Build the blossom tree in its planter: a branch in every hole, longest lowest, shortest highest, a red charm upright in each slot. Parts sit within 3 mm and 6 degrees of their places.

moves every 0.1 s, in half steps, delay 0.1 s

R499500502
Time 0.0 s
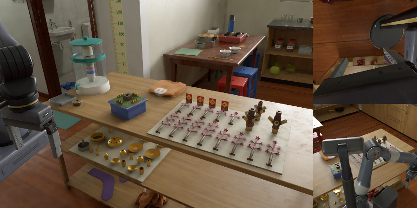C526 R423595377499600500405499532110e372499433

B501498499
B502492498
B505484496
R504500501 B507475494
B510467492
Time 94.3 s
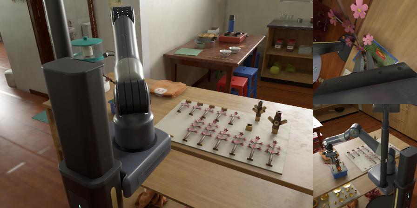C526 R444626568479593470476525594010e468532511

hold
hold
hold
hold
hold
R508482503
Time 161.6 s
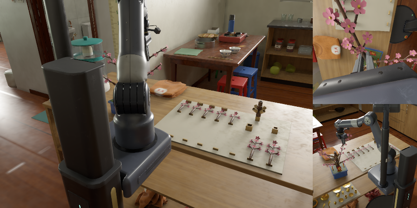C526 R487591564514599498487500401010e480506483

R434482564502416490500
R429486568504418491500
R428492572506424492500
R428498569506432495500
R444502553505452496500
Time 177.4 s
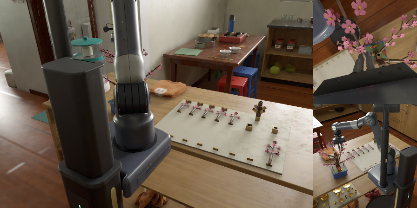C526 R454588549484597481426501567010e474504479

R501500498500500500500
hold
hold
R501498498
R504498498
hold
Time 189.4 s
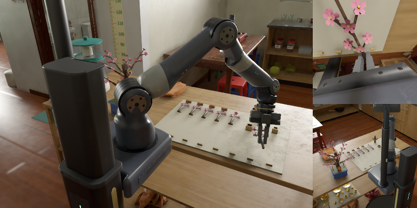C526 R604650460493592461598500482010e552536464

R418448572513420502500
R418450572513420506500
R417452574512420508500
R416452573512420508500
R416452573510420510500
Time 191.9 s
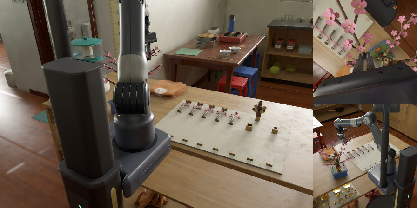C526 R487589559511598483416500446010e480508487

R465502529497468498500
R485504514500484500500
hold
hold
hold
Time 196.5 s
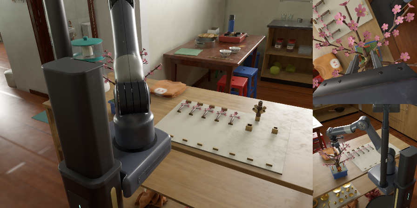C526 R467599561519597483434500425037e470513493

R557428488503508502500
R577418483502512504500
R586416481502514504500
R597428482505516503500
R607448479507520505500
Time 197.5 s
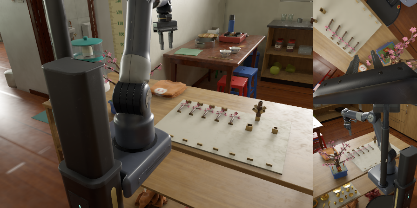C526 R516576553505599490411500454037e489504478

R613548481512534504500
R607552482512534501500
R607556482512534501500
R607560482512532501500
R606560484512532501500
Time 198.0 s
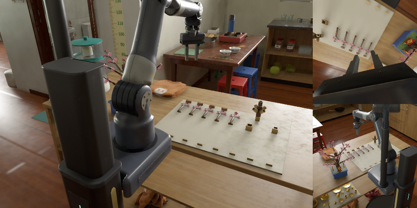C526 R547590548499600500401499485037e502507479

R607560482513532499500
R607560482513530499500
R607560482513530499500
R606558484512528496500
R607556482511528495500
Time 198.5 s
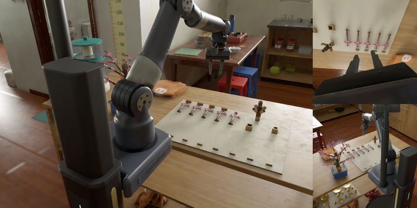C526 R576607543501599511401499514037e519515481

R609556483509528497500
R609554483509524497500
R610556481509524494500
R609554483509522494500
R609552483508520496500
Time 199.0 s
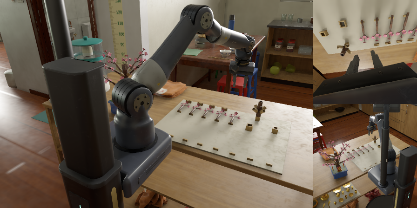C526 R607624538507598519407500538037e537530482

R605548482507518497500
R591540485505514496500
R567528488503508495500
R542518492502504497500
R518506498501502498500
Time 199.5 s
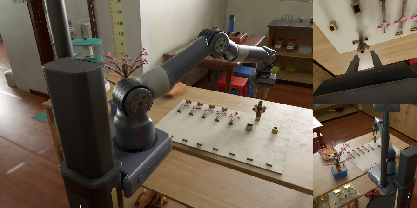C526 R631635534512597522413500550037e553552481

R504500501
hold
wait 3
R497498501
R496498502
hold
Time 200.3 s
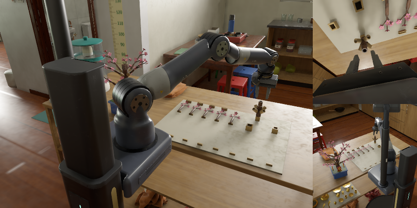C526 R633636534513597522413500550037e554555481

hold
hold
R498512499
R498526499
R500534500
R500532500
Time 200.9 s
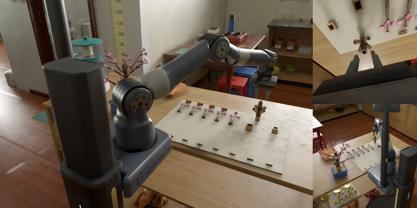C526 R632639534513597522413500550037e554556482

R500530500500502500500
R500526500
R500514500
hold
hold
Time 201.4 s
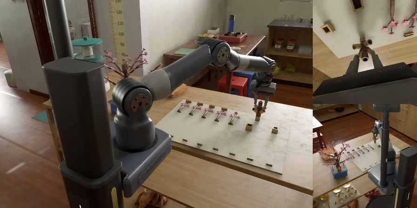C526 R633646535513597522414500551037e556561483

R497498498500500500463
hold
R498498499
hold
hold
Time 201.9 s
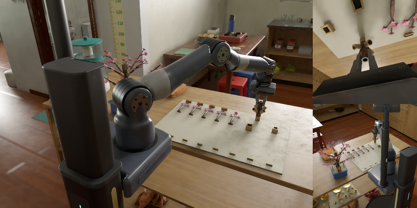C526 R633646535513597522414500551020e556561483

hold
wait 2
R498484499
R498470499
R498462499
R498460499
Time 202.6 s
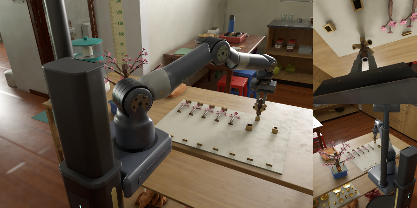C526 R633643535513597522414500551019e555559482

R498452499
R496446499
R476444503
R450448509
R424442515
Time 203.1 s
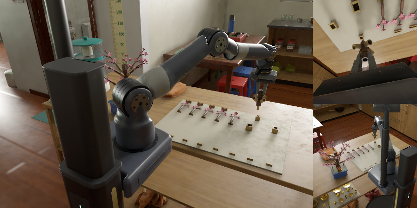C526 R630629535513597522414500551019e552551482

R403440518500502500500
R390438521
R388438522499502502500
R388440522499504502500
R388440522
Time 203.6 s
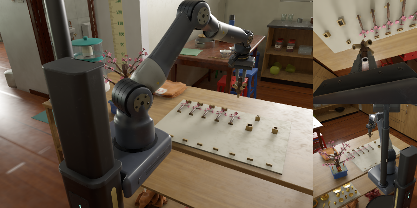C526 R602613541514597522415500552019e534526481

R386440521502504501500
R386442521502504501500
R388444522499504502500
R388444522499504502500
R388444522499504502500
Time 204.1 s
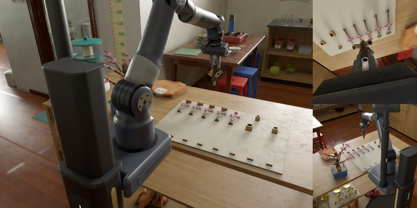C526 R571598548515597521417501556019e513510476

R385444522502504501500
R389446520502504501500
R389446520499504502500
R386446521499506502500
R388450522
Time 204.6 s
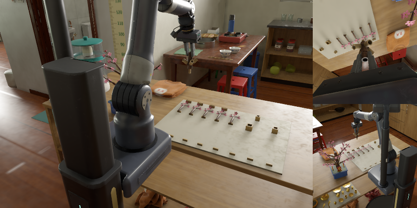C526 R540583554516597520420501559019e496502470

R386452524502504501500
R384454524502504501500
R382460523499504502500
R382464523499504502500
R381470525502504501500
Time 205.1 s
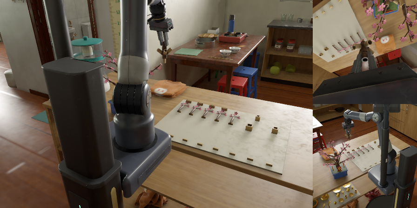C526 R508570561517597520422501563019e485499467

R382476523
R379482523499502502500
R381488525499504502500
R385496522
R397502519
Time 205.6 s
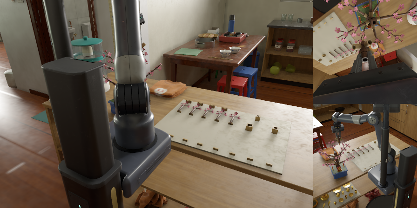C526 R478566567518597519425501566019e476501472

R425504514
R453504509502502501500
R478502504
hold
hold
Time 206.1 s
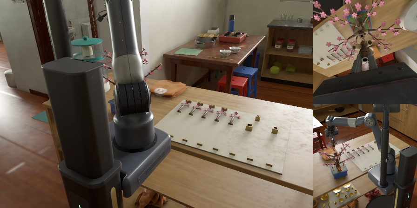C526 R459567571518596520425500567019e470504477

R502498497
hold
hold
R503498495
R505498496
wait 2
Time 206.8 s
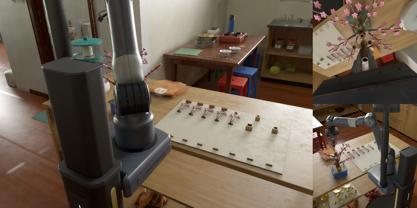C526 R459567571518596520425500566019e470504477

hold
R499510494
R497520491
R495524489
R497522491497500501500
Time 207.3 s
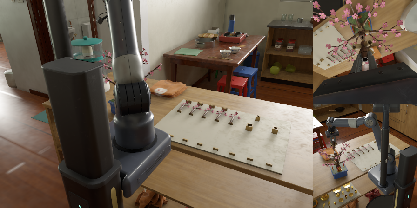C526 R459570570518596520425500566019e470504477

R499518494
R499514497
R499510497
R501510498
R501512498
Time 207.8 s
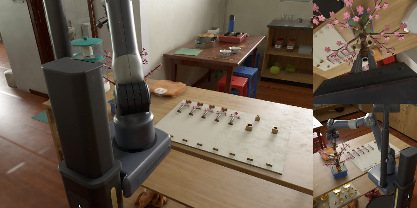C526 R458574570517597519425501566019e469504477

R502510497
R502504497
hold
hold
R501506498
R501516498
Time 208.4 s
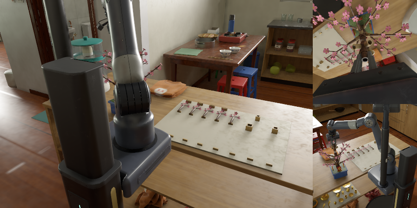C526 R458576570517597519425501566019e469504478

R501518498
R502514497
R502512497
R501510498
hold
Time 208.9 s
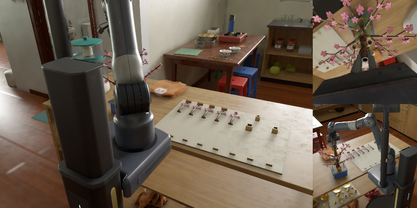C526 R458581570517597519425501566019e469504478

hold
R502504497
R501498498
hold
hold
hold
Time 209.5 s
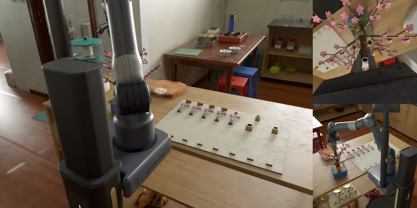C526 R458581570517597519425501566019e469505479

R502498497502500501519
hold
R502498497500500500500
hold
R501500498
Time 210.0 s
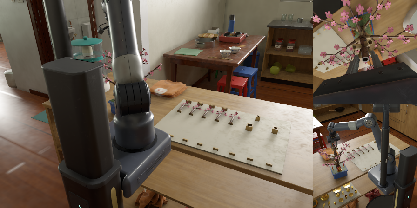C526 R458581570517597519425500566038e469504478

hold
hold
R497482493
R495464489500502500487
R497452486
R507448486500504500500
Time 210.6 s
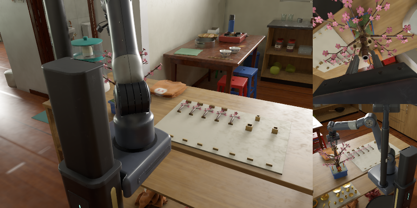C526 R458578569517597519426500567034e469504477

R543456484498512499500
R583468482498522499500
R610486479497538498500
R620504474495552497500
R619526473493562495500
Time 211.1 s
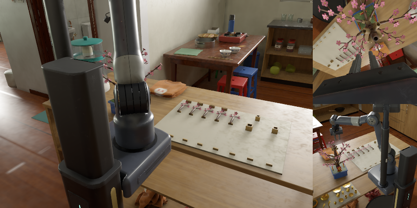C526 R473568564521597514439502579025e474501473

R616544473492572497500
R609554473491576499500
R603560474491578499500
R599564473491580499500
R595566476492578502500
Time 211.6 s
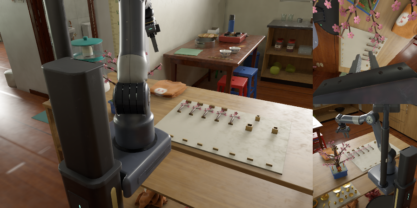C526 R504580557525596490502510600025e483505480

R592566476492578502500
R591568478493578503500
R588570478494576505500
R588572478494576505500
R589574481495576507500
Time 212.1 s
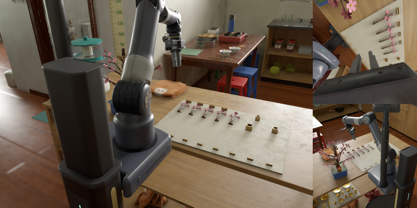C526 R527597552509595471564517575025e499515493

R589574481497574508500
R589576484498570506500
R588578485498566506500
R588578485501560506500
R588578485501558506500
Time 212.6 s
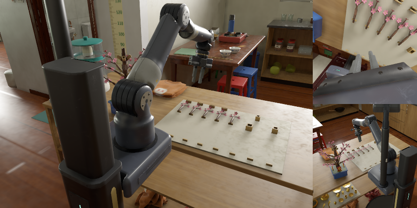C526 R553620547478593472596525509025e521532499

R585578486501554506500
R584580488502548504500
R580578490503542502500
R571570488502534501500
R552550492502522501500
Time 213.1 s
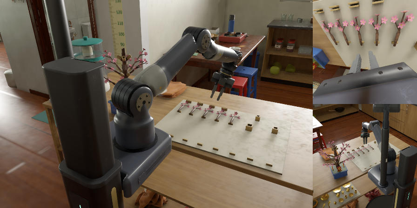C526 R577643543463592487588530462025e542554498

R532532496502514501500
R514516497
R504504498
hold
hold
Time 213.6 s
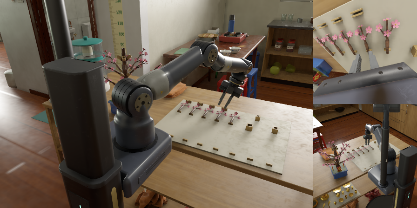C526 R585651542461592493582531452025e548566496

hold
hold
R497498501
hold
R497498501
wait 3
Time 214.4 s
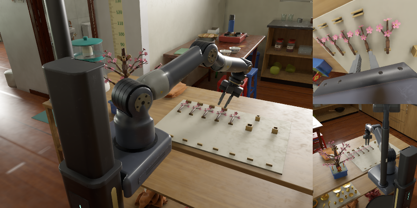C526 R585651542461592493582531452025e547566496

R493516495
R489532495
R486542495
R486542495498500499500
R491538496
R494530498
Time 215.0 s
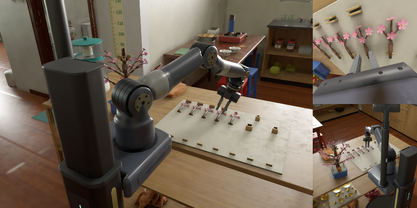C526 R583659542461592492582531452025e547568497

R498526499
R498522499
R498514499
hold
hold
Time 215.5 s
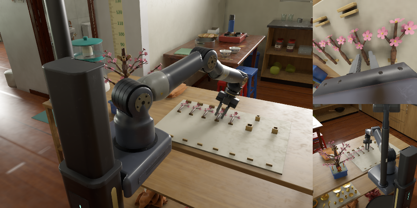C526 R582667541461592492582531452025e548572498

R500498500500500500475
hold
R499498497
hold
hold
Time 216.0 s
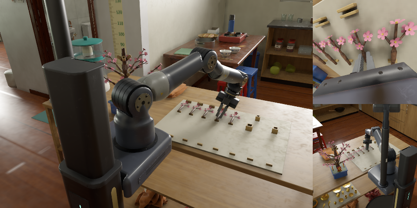C526 R582667541461592492582531452011e548573498

hold
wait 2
R498478499
R496456499
R478444504502500501500
R453440511504498501500
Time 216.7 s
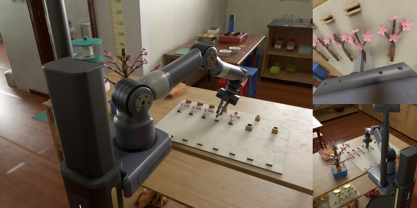C526 R581661542461592492582531452010e547569498

R426432519506496499500
R408424524507494497500
R401418527512492496500
R403412528515490496500
R403410528517488497500
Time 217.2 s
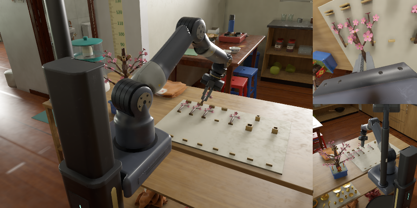C526 R559641548464593498585532459010e534542498

R406410527517488497500
R409408527518486498500
R409408527521486498500
R407406526521486498500
R409404527520486499500
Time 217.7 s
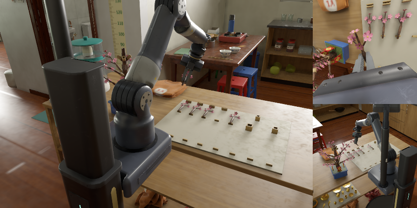C526 R533616556467594510591534476010e514519491

R407404528522484500500
R409408527522484500500
R407408526522484500500
R407410526522484500500
R403410528523484502500
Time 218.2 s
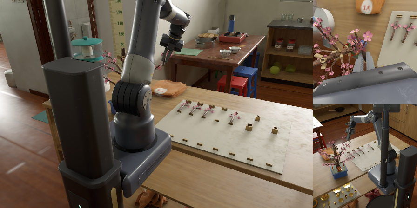C526 R508590564466591524593536498010e498506479

R400416528522486503500
R397422529520486502500
R391426531520484502500
R386436531521486505500
R382448530518486505500
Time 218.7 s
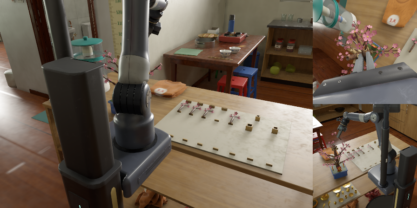C526 R479569573460584536592535518010e486501471

R384464531517488504500
R392480530515490503500
R419494522509494504500
R448502512505496503500
R477504506
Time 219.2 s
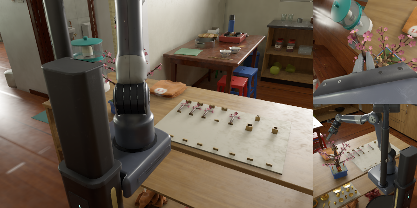C526 R451563581454578542589535531010e479501472

hold
hold
hold
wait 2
R502498497
R505498496
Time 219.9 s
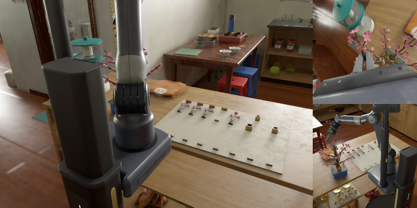C526 R449563582454578542588535531010e478502473

hold
hold
hold
R508514506499500494500
R515532513495502489500
R521546522494502488500
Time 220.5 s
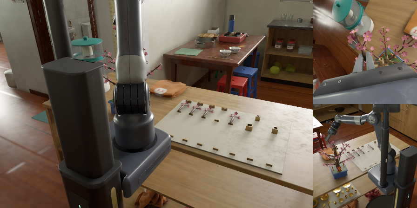C526 R450564582455579542589534531010e479502474

R525550524493502485500
R524546521493502485500
R519536515495502489500
R510524502497500493500
R504514491499500497500
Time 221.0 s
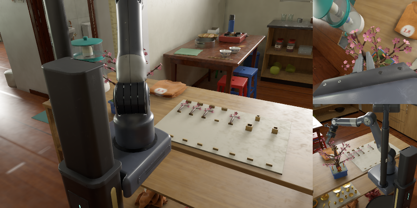C526 R456577588466586537593525528010e478506484

R503508482
R504508481
R504510483
R501512484
R501512484
